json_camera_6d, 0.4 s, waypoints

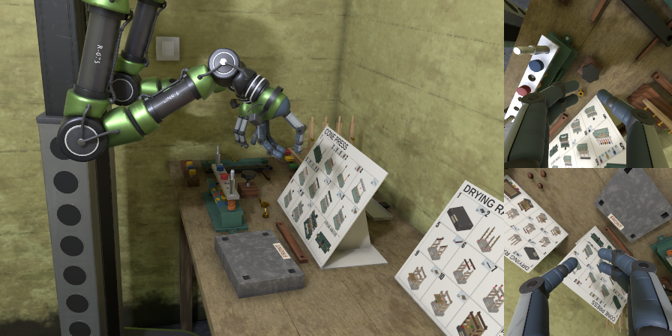R 84 -44 1150, 38 85 36, -84 15 53, 29, tips 0 -24 146, 12 23 146, -12 23 146. L -11 -88 1642, -6 94 35, 70 -21 68, 27, tips 0 22 146, 12 -21 147, -12 -21 147. Base. Camera 700, 5 -93 -36
{"right": {"position": [0.084, -0.044, 1.150], "rotation": [-0.398, 0.502, -0.768, -0.835, 0.149, 0.529], "gripper": 0.029, "thumb": [0.000, -0.024, 0.146], "index": [0.012, 0.023, 0.146], "middle": [-0.012, 0.023, 0.146]}, "left": {"position": [-0.011, -0.088, 1.642], "rotation": [-0.713, -0.284, 0.641, 0.699, -0.212, 0.683], "gripper": 0.027, "thumb": [0.000, 0.022, 0.146], "index": [0.012, -0.021, 0.147], "middle": [-0.012, -0.021, 0.147]}, "base": [0.000, 0.000, 0.000]}

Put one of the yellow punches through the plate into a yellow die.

{"right": {"position": [0.084, -0.044, 1.150], "rotation": [-0.398, 0.502, -0.768, -0.835, 0.149, 0.529], "gripper": 0.030, "thumb": [0.000, -0.023, 0.145], "index": [0.012, 0.022, 0.146], "middle": [-0.012, 0.022, 0.146]}, "left": {"position": [-0.005, -0.090, 1.652], "rotation": [-0.697, -0.288, 0.657, 0.716, -0.219, 0.663], "gripper": 0.027, "thumb": [0.000, 0.022, 0.146], "index": [0.012, -0.021, 0.147], "middle": [-0.012, -0.021, 0.147]}, "base": [0.000, 0.000, 0.000]}
